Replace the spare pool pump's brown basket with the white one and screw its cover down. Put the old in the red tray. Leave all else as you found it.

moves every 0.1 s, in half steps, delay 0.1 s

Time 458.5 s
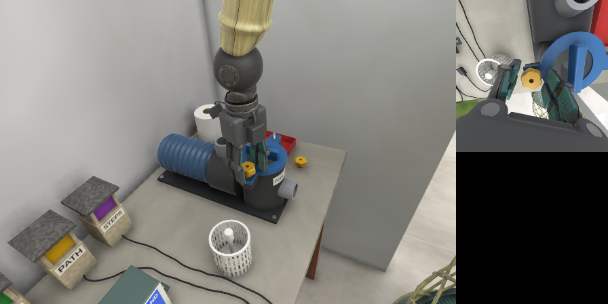C538 R499602364501600499588500548051e536430351

R501500498500608500500
R500500500500608500500
R500500500502608501500
R501500498502608501500
R501498498500610500500
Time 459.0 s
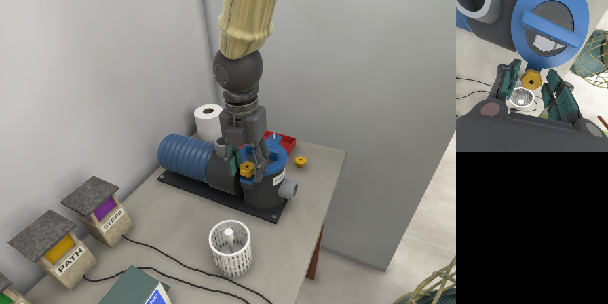C538 R499602364500600499580499440051e537435328

R500498500500610500500
R500500500500610500500
R500500500501608498500
R500500500503604499500
R501500498502588501500
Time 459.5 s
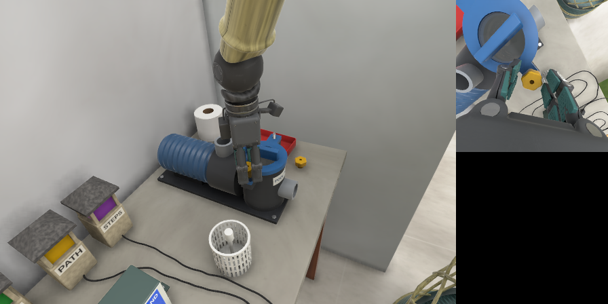C538 R499602364501600499489499401051e539444309

R501500498500564500500
R501500503500534500500
hold
R501500498500502500500
R501498498500500500460
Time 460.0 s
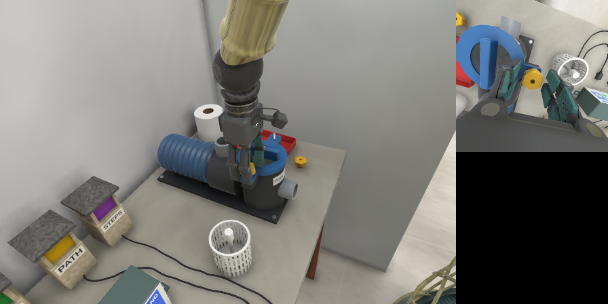C538 R499602364500600499451499413051e539447306

R501498498500500500460
R500500500500500500460
R500500500500498500463
hold
hold
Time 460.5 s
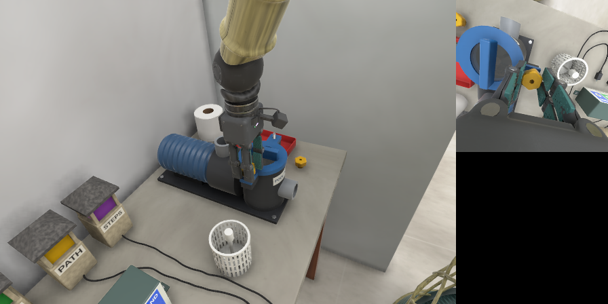C538 R499602364500600499451499413033e539446306

R500500500500496500500
R500500500500476500500
R500500500500450500500e497490517
R500500500500422500500
R500500500500402500500
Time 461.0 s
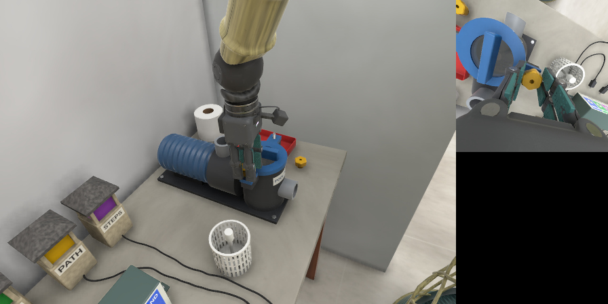C538 R499602364500600499476499403033e538444310

R500500500500392500500
R500500500500390500500
R500500500500390500500e494470571
R501500498498390499500
R501500498498390499500
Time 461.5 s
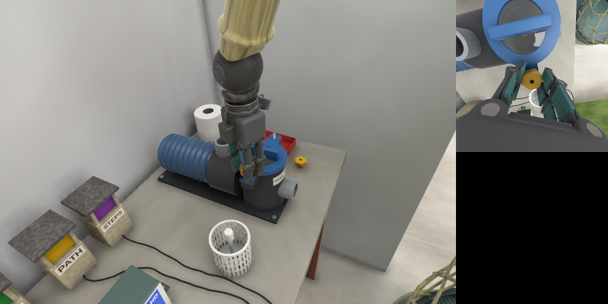C538 R499602364500600500562500422033e537436325

R501500498498390499500
R501500498498390499500
R503500499498390499500
R503500499498390499500
R504502498498390499500
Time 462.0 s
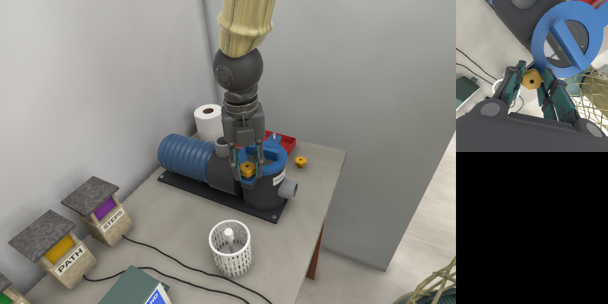C538 R499601364500600500599500515033e536431344

R504502498498390499500
R504502498499392497500
R503502499499392497500
R504502500499390497500
R504502500499390497500
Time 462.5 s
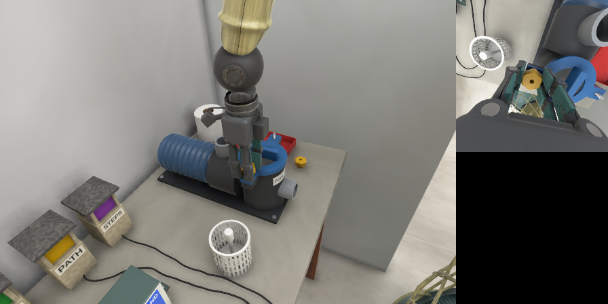C538 R499601364499600500528500596033e536429361

R504502500499390497500
R504502500499392497500
R503502502499390497500
R503502502501390498500
R503502502501392498500
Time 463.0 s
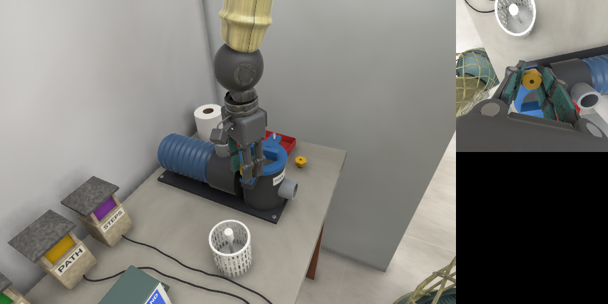C538 R499601363499600499430500572033e537430374

R503502502501390498500
R502502504501390498500
R502502504501390498500
R502502504501390498500
R502502504501390498500
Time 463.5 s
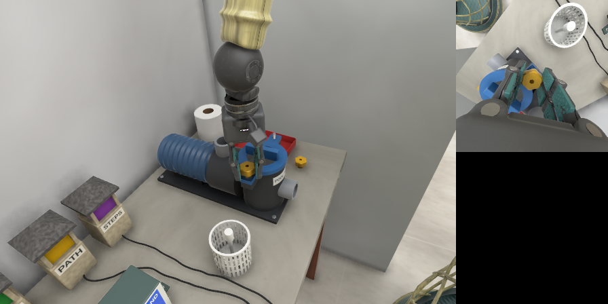C538 R499601363500600499401500486033e538432388

R501502503501396498500
R501502503501414498500
R501502503501436498500
R501502503503464499500
hold
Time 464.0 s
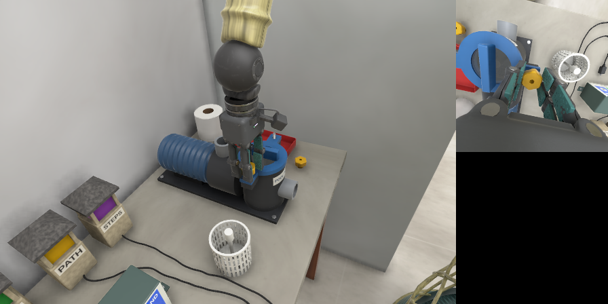C538 R499601363500600499446499416033e540438406

hold
R501502503503502499518
hold
hold
R500500500500500500500
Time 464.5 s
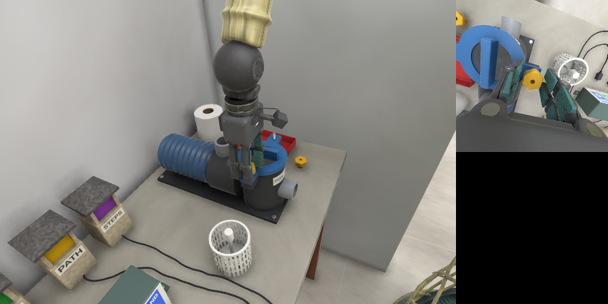C538 R499601364500600499451500413052e540439406

R501498498500504500500
R501498498500524500500
R500500500500550500500
R500500500502580501500
R501498498502600501500
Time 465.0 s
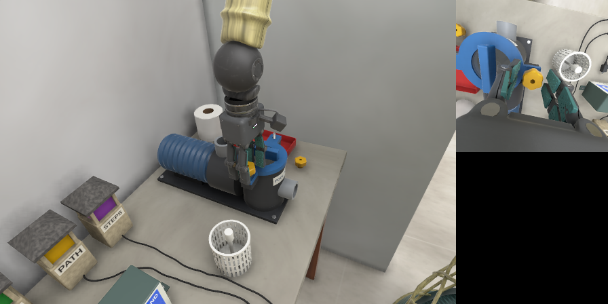C538 R499601364500600499435500424051e539437403

R502498497500608500500
R503498499500610500500
R502500501501610498500
R500500500501608498500
R501500498502608501500
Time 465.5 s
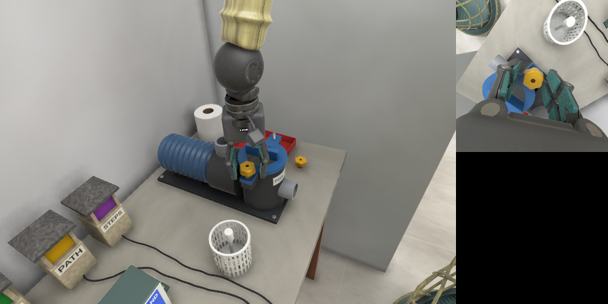C538 R500601364501600499401501514051e537431383

R501498498502608501500
R501498498500608500500
R500500500500610500500
R502500501500610500500
R501500498501608498500
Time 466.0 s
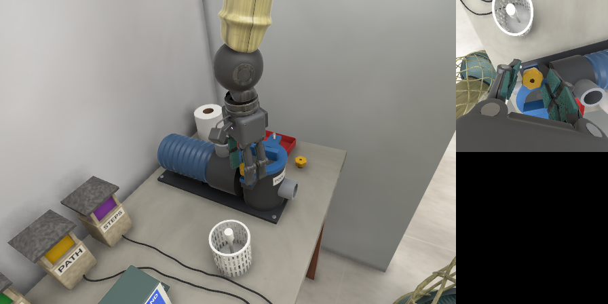C538 R499601364500600499462501593051e536429369

R501500498503608499500
R501498498502608501500
R501498498500610500500
R500500500500610500500
R498500499502608501500
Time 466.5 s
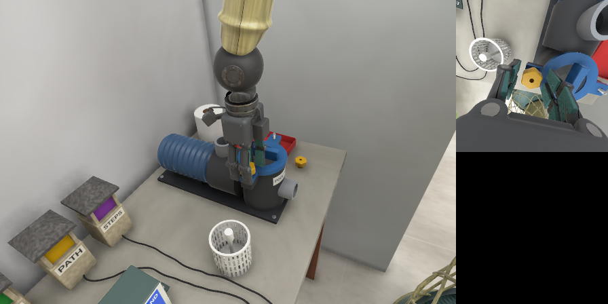C538 R500601364501600499561500579051e536429356

R501500498502608501500
R502500497500608500500
R501498498500610500500
R500498500500610500500
R500500500500608500500
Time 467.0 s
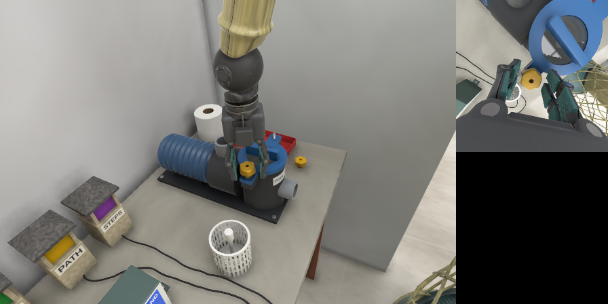C538 R499601364500600499599499487051e536432340

R501500498500608500500
R500500500503608499500
R500500500503610499500
R499500497502608501500
R500500500500608500500
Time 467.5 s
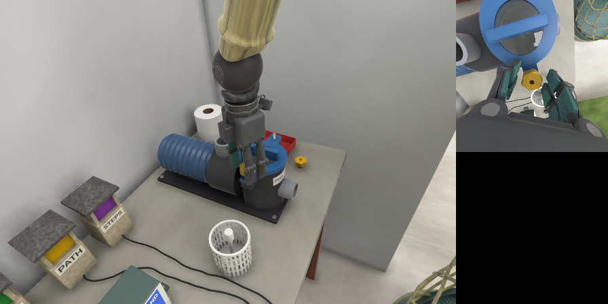C538 R499602364501600500539499408051e537439319

R502498501500606500500
R502500501500588500500
R501500498502564501500
R500500500502534501500
R500500500500510500500
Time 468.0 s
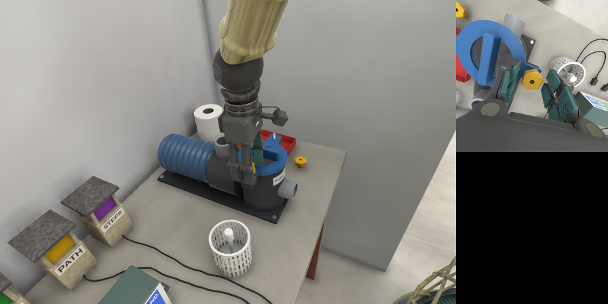C538 R499602364500600499455499411051e539446306

hold
R500500500500500500460
R501500498500500500460
R501498498500500500460
R501498498500500500462
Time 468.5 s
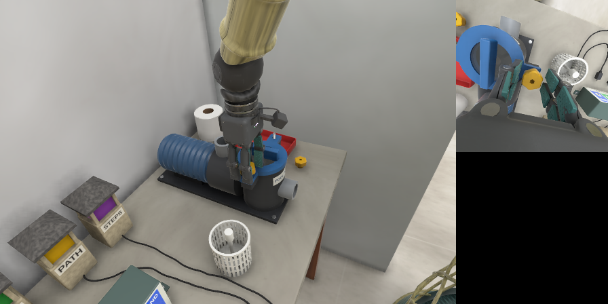C538 R499602364500600499450499413038e539446306

Re502508489
hold
R500498500500496500500
R500498500500474500500e497488520
R502500501500450500500e492462559
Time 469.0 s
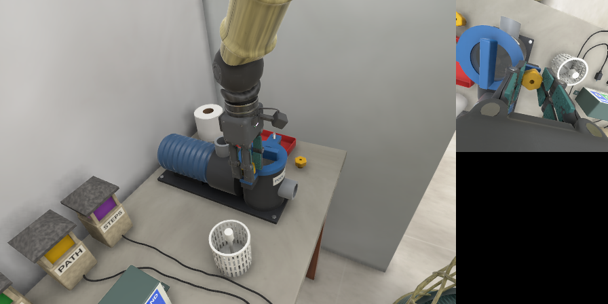C538 R499602364500600499451499413033e539447304

R502500501500422500500e490452581
R502500501500400500500
R500500500500392500500
R501500498500390500500
R501500498498390499500
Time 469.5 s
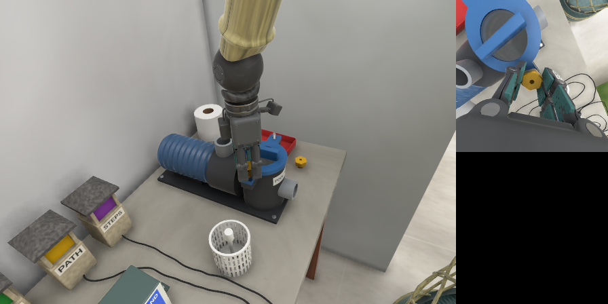C538 R499602364500600500525500403033e537437322

R501500498498390499500
R501500498498390499500
R503500499498390499500
R503500499498390499500
R503500499498390499500
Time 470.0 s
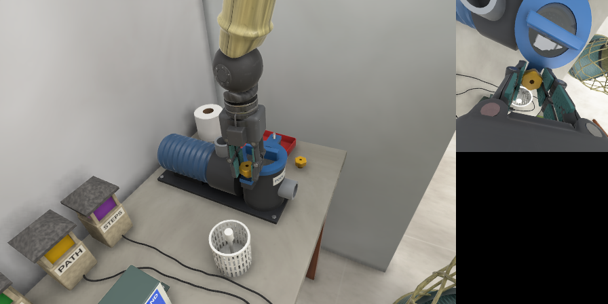C538 R499601364500600500596500473033e536431342

R503500499498390499500
R503500499498392499500
R503500499498392499500
R503500499499390497500
R503500499499390497500
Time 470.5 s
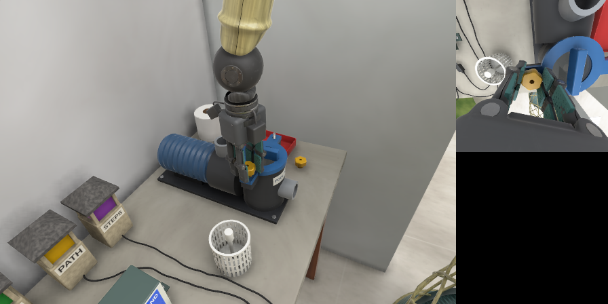C538 R499601364500600500572500570033e536429357

R504500500499392497500
R504500500499390497500
R504500500499390497500
R504500500499390497500
R503500502499392497500
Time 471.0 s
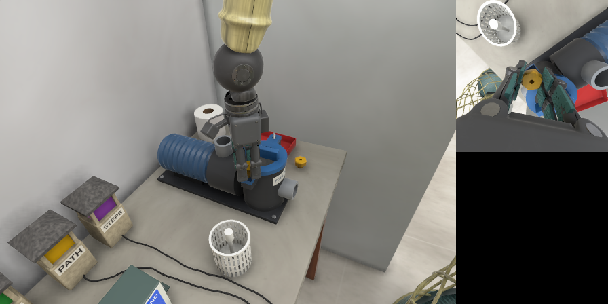C538 R499601364500600499476500597033e536429369

R503500502501392498500
R503500502501390498500
R503498502501390498500e506514574
R503498502501392498500
R502496504501392498500
